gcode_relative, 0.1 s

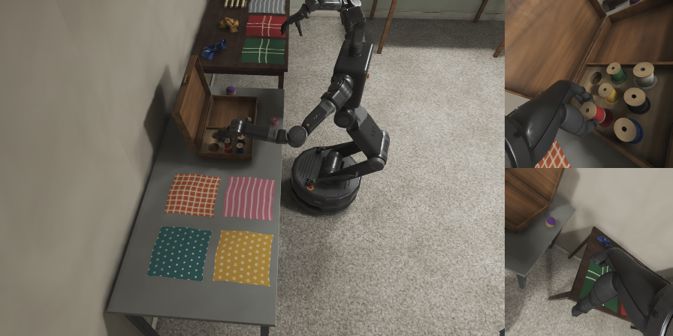R 421 -301 1123, 0 0 -100, 98 17 0, 96, tips 15 -12 123, 21 106 124, 4 106 125, -13 107 122, -28 104 102. L 547 508 898, 0 0 -100, -91 42 0, 29, tips 15 -23 124, 24 -67 126, 6 -67 125, -10 -43 56, -22 -42 51. Base. Camera -55 1702 2336, 22 -58 -78, -94 -34 -2

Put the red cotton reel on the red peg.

T2 G91 G1 X-0.1 Y0.0 Z-2.1 A0.0 B0.0 C0.0 S14.0
